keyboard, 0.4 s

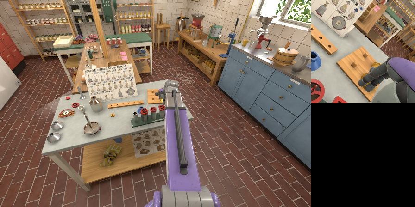R 49 658 766, 1 100 1, -28 -1 96, 57, tips 15 12 122, 24 83 123, 7 84 123, -8 31 78, -18 32 69. Base. Camera 833, 0 67 74, 100 0 0

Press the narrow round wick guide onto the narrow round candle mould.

> r3 w1
